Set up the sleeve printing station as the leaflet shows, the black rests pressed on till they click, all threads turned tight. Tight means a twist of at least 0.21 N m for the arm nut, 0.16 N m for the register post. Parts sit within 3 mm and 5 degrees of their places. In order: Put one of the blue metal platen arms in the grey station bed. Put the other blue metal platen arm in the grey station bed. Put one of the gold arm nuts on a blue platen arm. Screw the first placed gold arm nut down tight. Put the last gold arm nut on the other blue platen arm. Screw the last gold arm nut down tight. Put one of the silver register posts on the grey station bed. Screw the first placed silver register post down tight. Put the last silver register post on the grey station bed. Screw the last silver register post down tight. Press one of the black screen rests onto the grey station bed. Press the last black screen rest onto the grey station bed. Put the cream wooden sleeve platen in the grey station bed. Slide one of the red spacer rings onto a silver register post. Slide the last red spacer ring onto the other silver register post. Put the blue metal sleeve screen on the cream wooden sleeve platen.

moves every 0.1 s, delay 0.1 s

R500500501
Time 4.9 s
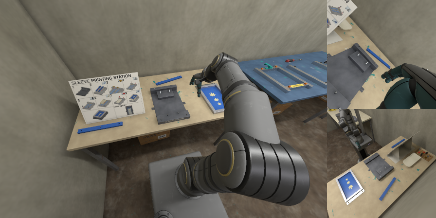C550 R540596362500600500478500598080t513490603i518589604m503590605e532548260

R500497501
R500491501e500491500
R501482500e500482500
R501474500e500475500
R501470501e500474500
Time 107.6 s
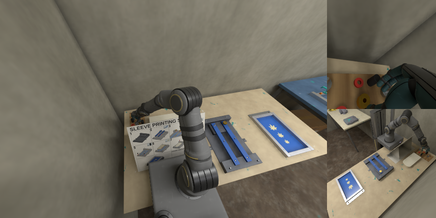C550 R449669362500600500420500560036t512515604i518563605m503563605e516568313

R503513500
R502518501
R500523500
R500523500
R500517500
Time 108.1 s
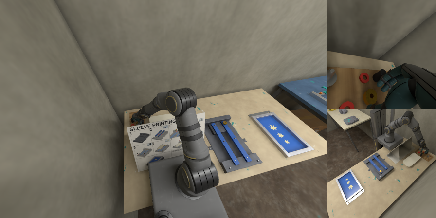C550 R450676362500600499420501560036t512515604i518563605m503563605e513570315

R501510501
hold
R501502500
hold
hold
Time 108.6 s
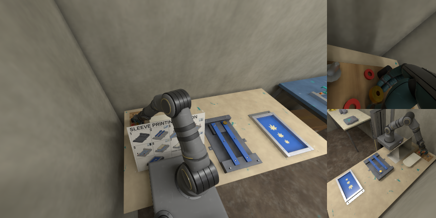C550 R450680362500600500420500560036t512515604i518563605m503563605e509572315

hold
Rt500502500i500497500m500497500
Rt500505500i500495500m500495500
Rm500495500
Rt500504500i500495500m500495500
Rt500504500i500495500m500495500
Rt500504500i500495500m500495500
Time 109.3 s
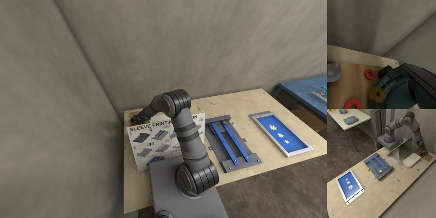C550 R450680362500600500420501560024t512520604i518557605m503557605e509572315

Rt500504500i500497500m500495500
Rt500499500i499500500m500495500
Rt500502500i500498500m500499500
Rt501507499i500495499m500499499
Rt501510498i500493498
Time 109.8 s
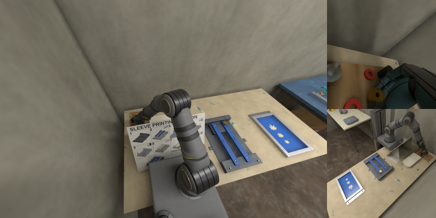C550 R450680362500600500420501560021t512520605i518556606m503553606e509572315

hold
Rt501510498i499493498m500497499
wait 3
Ri500492498
Rt501510497
R501497500
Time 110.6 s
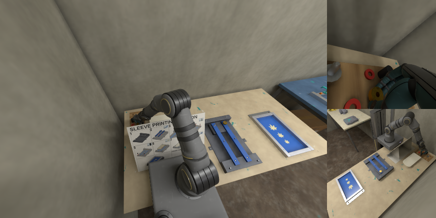C550 R450680362500600499420501560020t512522605i518555605m503553605e509572315

R501486501t501511497
R504474504
R514468515500498500500
R526467528500496500500i499491498
R538469541500494501500t501512497m501497499
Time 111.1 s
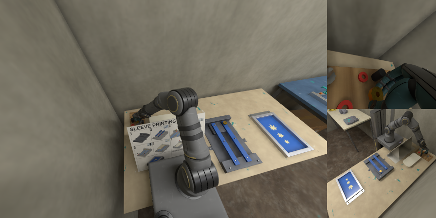C550 R453672365501600499419501559019t512522604i518555605m503553605e524571319

R545472549500493501500
R553476550500492501500
R558479547500492501500m500497499
R563483540500493501500
R567486533500493501500
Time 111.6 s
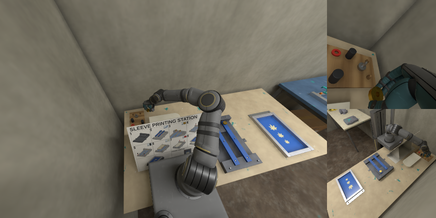C550 R472662383500600499414501551019t512522604i518555606m504553605e549584324

R570489527500494500500
R571491523500494500500
R572493517500494500500
R574494512500494500500e527518487
R575495504500494500500e527516485
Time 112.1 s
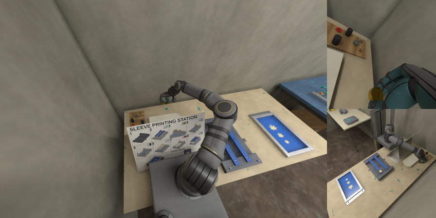C550 R503657396500600499409500542019t512522604i517555606m503553605e565594320

R575497497500494500500e526512482
R574498489500494499500e526509479
R573500483500494499500
R572501478500495499500
R570502475500495500500
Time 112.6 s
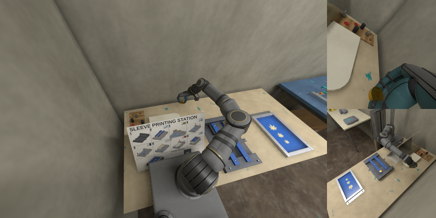C550 R540656393500600500406500533019t512522604i517555606m503553605e579601309

R568503470500494500500
R565505465499494500500
R561507459499494500500
R556508454499494499500e519507465
R550508452500494499500e518507464
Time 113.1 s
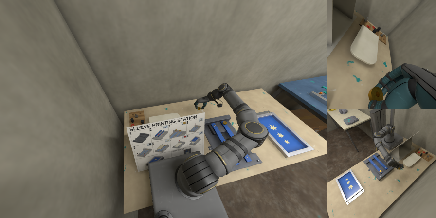C550 R567657379499600500403499525019t512522604i517555606m503553605e587602299

R544508453500494499500e514504465
R538508457499495500500t500512497
R532507463499495500500
R524510472
R516513482500497500500
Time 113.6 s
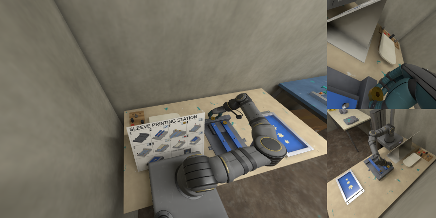C550 R587661359500600500401500517019t512522604i517555606m503553605e593604283

R508512491
hold
R500502499499500499500
hold
hold
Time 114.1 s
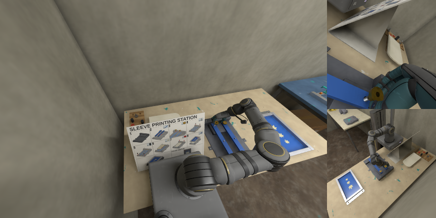C550 R592665354500600500401500514019t512522604i517555606m503553605e593605281

hold
hold
R499499501
hold
R498500501
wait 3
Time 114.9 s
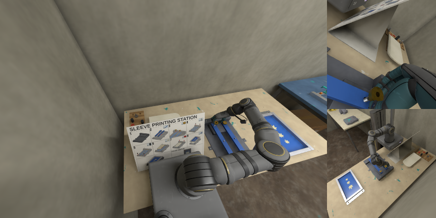C550 R591665354500600499401500514019t512522604i517555606m503553605e593605281

R500502501
R500506501
R500511500
R500514500
R500512500
R500508501
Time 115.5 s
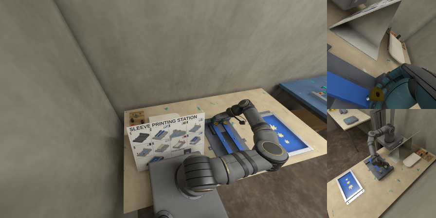C550 R591668354500600499401500514019t512522604i517555606m503553605e593606281

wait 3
Rt501506499i500495499m500499500
Rt499500500i500499500m500499500
Rt500499500i500501500m500501500
Rt500498500i500502500m500502500
Rt500498500i500502500m500503500
Rt500497500i500503500m500503500
Rt500496500i500505500m500507500
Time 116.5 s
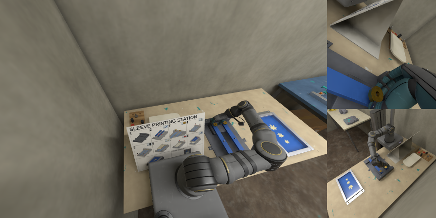C550 R591670354500600500401500514024t512520604i518558606m503555605e593607281

Rt501498500i500504499
hold
hold
hold
hold
R496499494i500499500
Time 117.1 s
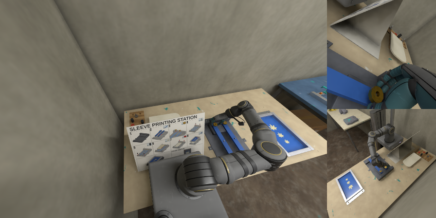C550 R591670354500600499401500514032t512517604i518562605m503562605e593607281

R490498483
R494498478
R506499483e502501483
R516499501
R518499523
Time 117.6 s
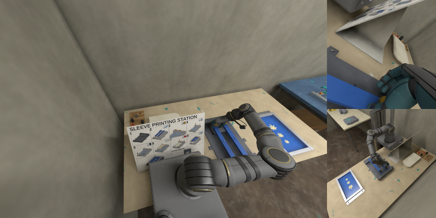C550 R591670348500600500401500514032t512517604i518561605m503562605e594606275

R509499535
R499499536m500495499
R490499523
R482499504
R482500483
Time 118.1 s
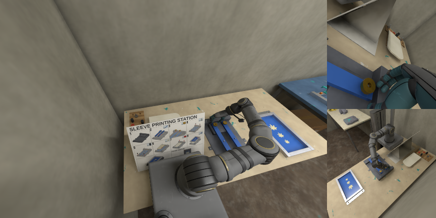C550 R592669359500600499401500514032t512517604i518562605m504562605e592609287

R488501466
R500502464e506496463
R511501474500500501500t505504500e504503478
R518500498
R518500522t501501500
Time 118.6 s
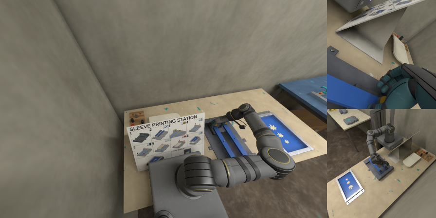C550 R591670348500600500401500514032t513516605i518561605m504561605e594606275

R509499535
R499498536
R490498523m499496499
R482499504m500499500
R482500484
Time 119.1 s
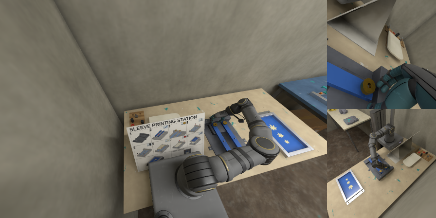C550 R591670359500600500401500514032t513517605i518562605m503561605e592608286

R488502467
R500502465
R511502474e503501477
R518500497t502504500
R519499522t501501500
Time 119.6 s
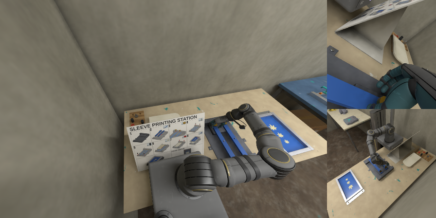C550 R592670349500600500401500514032t513517605i518561605m504561605e594607276

R510498535
R499498536
R489499523m499495499
R481499504m500499500
R482500483
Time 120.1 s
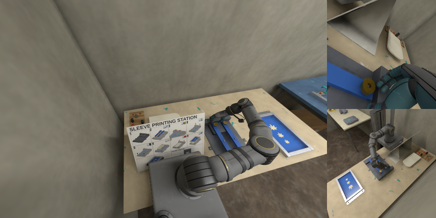C550 R592670359500600500401500514032t513517605i518562605m503561605e592609287

R488501466e508495463
R500502465
R511502475t504505500
R519500498
R519499522t500501500
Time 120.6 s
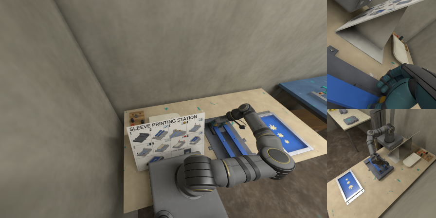C550 R591670348500600500401500514032t513516605i518561605m504561606e595606275

R510498535
R499498536
R493498527m499495499
R493499514m500499499
hold
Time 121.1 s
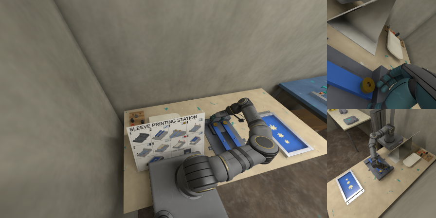C550 R593669360500600500401500514032t513517605i518562605m503561605e592609288

hold
hold
R492499494
R485499485
R485501471e508495466
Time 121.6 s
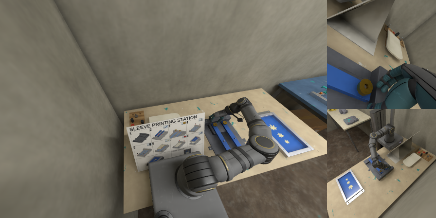C550 R590669358500600500401500514032t513517605i518561605m504561605e593607285

R493503463e507496459
R506502469
R515501484t505506499
R519500510
R516499530t501501500
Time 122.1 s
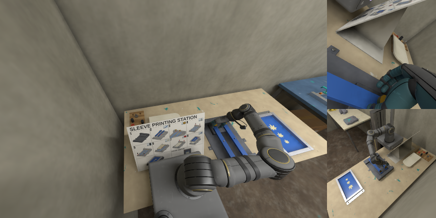C550 R593670349500600500401500514032t513517604i518561605m504563605e594607277

R504498537
R494498532m499494499
R485498514
R480499494m500499500
R485501473e507494466
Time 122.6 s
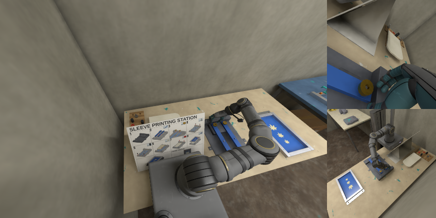C550 R590670358500600500401500514031t513517605i518561605m504561605e593608285

R493503463e507495460
R506502468t503502500e505501470
R515501484t505506500e502503490
R519500511t501502500
R516499531
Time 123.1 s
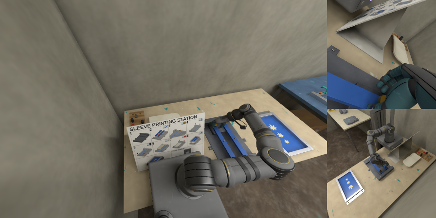C550 R593670349500600500401500514032t513517605i518561605m504563605e594608277

R504498537m499499500
R494498531m499494499
R485498513m499498500
R480499494
R485501474
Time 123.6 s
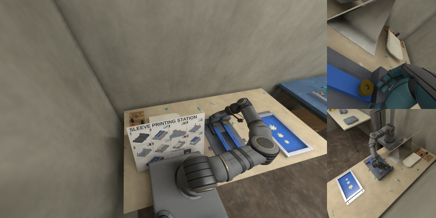C550 R591670359500600500401500514032t513517605i518562605m503561605e592609287

R493503463e507495461
R506503468e505500471
R515501484t505506500
R519500510t502502500
R516499530
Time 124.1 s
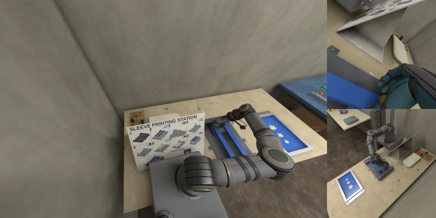C550 R592670349500600500401500514032t513517605i518561605m503561605e594607275

R504498537m500499499
R494497532m500494499
R485498514
R480499494m500499500
R485501473e507494466
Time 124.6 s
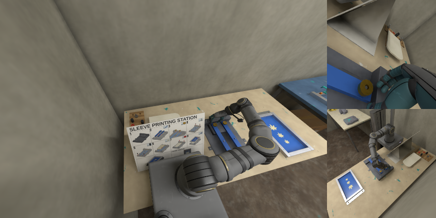C550 R591670359500600500401500514031t513517605i518562605m503561605e592609287

R493503463m500501500e507495460
R506503468e505499472
R515501484t505506499e502502491
R519500511t501502500e498506516
R516499530t500501500e495509537
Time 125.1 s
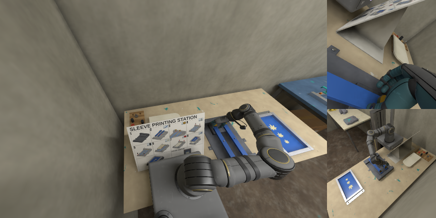C550 R592670349500600500401500514032t513517604i518561605m503562605e594607275

R504498537
R495497532m500494499
R493497520
R495498509m500499500
hold
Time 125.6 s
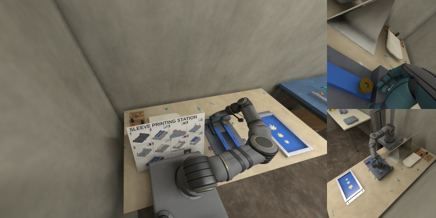C550 R593669360500600500401500514031t513517605i518562605m503561605e592609288

hold
hold
R491500494
R484501485
R485502471
R493504462
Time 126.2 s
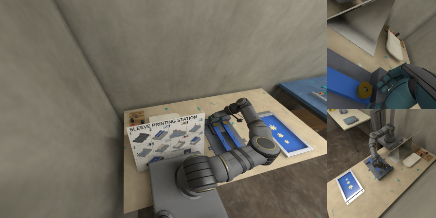C550 R590670359500600500401500514031t513517605i518561605m503561605e593608285

R506504468
R515502484t506506500e502505489
R519499511t502502500
R516499531
R504497537
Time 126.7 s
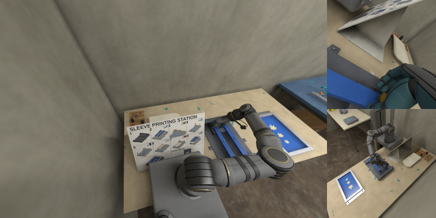C550 R593670351499600500401499514034t513517605i518561605m504565606e594608281

R494497531
R485498513
R480499494
R485502474
R493503463e507494461
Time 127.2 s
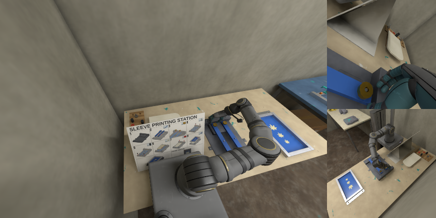C550 R589670357500600500401500514032t513517605i518561605m503562606e593607282

R506503468e505500470
R515501484t505506500
R519500510
R516499530t500501500
R504497537
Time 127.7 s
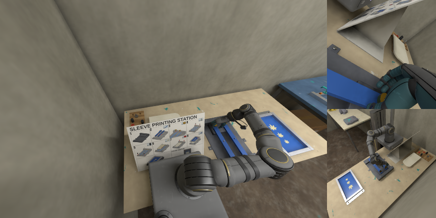C550 R593671349500600500401500514032t513517605i518561605m504563606e594608277

R494497532
R485498514
R480499494
R485502473
R493503463e507495460
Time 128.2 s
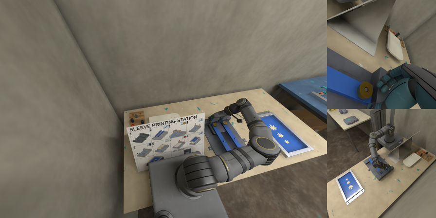C550 R590670358500600500401500514031t513517605i518561605m503562606e593608285

R506503468e505500471
R515501484t506506499
R519500510t502502499
R516499530
R504497537
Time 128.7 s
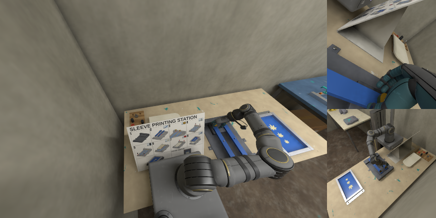C550 R593671349500600500401500514032t513518604i518561605m504563606e594608277

R494497532
R485498514
R480500494
R485502473e507494466
R493503463e507495460
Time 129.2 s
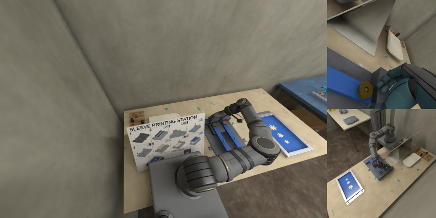C550 R590670358500600500401500514032t513517604i518561605m503562606e593608285

R506503468t503502501e505499472
R515502484t505506501e502503491
R519500511t501502500e498507516
R515499530
R504497537
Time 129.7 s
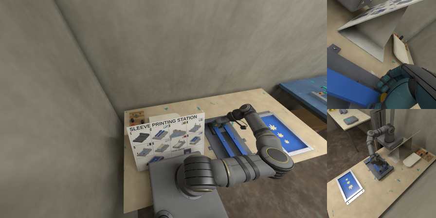C550 R593671351499600500401499514033t513517605i518561605m504566606e594608281

R495495532
R493496520m500498499
hold
R498499503
hold
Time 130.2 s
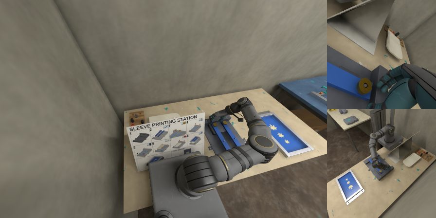C550 R592669361500600500401500514031t513517604i518561605m503561605e592609288

hold
R492501493
R485502484
R486503471
R493504463e507496460
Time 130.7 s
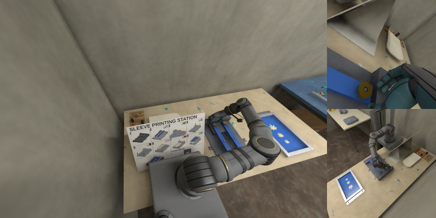C550 R590670358500600500401500514031t513517604i518561605m503561605e593608285

R506503468
R515502484t506506500
R519500511t502502500
R515499531
R504497537m500499500
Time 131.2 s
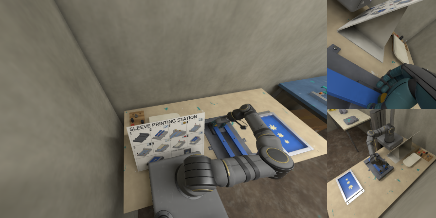C550 R593671349500600500401500514032t513517604i518561605m504562605e594607277

R495496530
R491500507
R490504487
R494504482
R497503489
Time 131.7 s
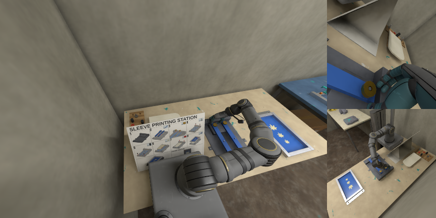C550 R592670357500600500401500514032t513517604i518561605m503561605e593608284

hold
hold
hold
Rt500502500i500498500m500497500
Rt500504500i500495500m500495500
hold
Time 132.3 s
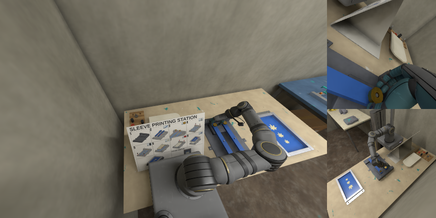C550 R591671354500600500401500514030t513518604i518560605m503560605e594608281

Rt499501500i500495500m500495500
Rt499499500i500495500m500495500
Ri499500500m500495500
Rt500499500i500501500m500495500
Rt500501500i500499500m500499500
Rt501517496i500488497m500495498
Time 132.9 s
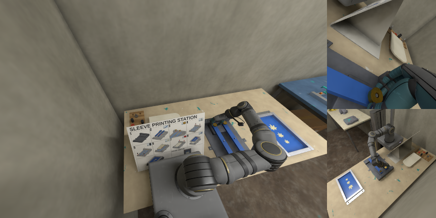C550 R591671354500600500401500514025t513517604i518557605m503553606e594608281

Rt503529490i499480493m500491495
Rt502526492i499483494
Rt503528489i499481492m501490495
Rt504528489i499480492m501491496
Rt506531487i499477490m501488495
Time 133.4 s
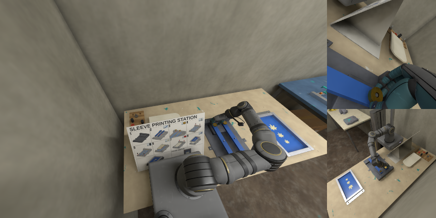C550 R591671354500600500401500514018t510522604i519554605m503551604e593608281

Rt507534485i498475489m501487495
Rm501488495
R500499500500502500500t507535484
R500499499500508500500t507538481i500472487m500488494
R500499499500515500500t507539480i500472486e503500485
